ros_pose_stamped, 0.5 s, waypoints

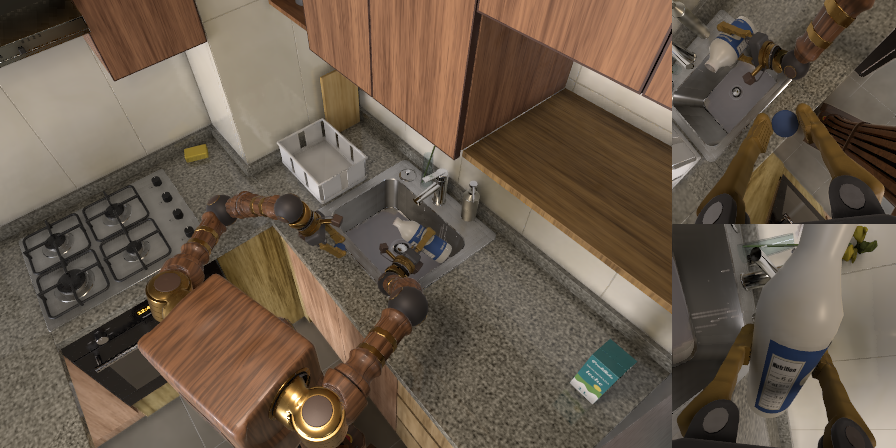R 709 -75 1013, 100 7 -7, 9 -43 90, 66. L 441 39 1186, 35 -40 -85, -76 -66 0, 31. Camera -112 -517 2272, 44 44 -78, 62 -78 -9
right_pose: {position: {x: 0.7088, y: -0.0751, z: 1.0130}, orientation: {x: 0.605, y: 0.410, z: 0.589, w: 0.345}}
right_gripper: {position: 0.0655}
left_pose: {position: {x: 0.4410, y: 0.0395, z: 1.1863}, orientation: {x: 0.875, y: -0.399, z: 0.250, w: 0.114}}
left_gripper: {position: 0.0314}

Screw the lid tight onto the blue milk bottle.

right_pose: {position: {x: 0.6318, y: -0.0494, z: 1.0172}, orientation: {x: 0.695, y: 0.297, z: 0.651, w: 0.071}}
right_gripper: {position: 0.0569}
left_pose: {position: {x: 0.4412, y: 0.0399, z: 1.1863}, orientation: {x: 0.875, y: -0.399, z: 0.250, w: 0.114}}
left_gripper: {position: 0.0237}
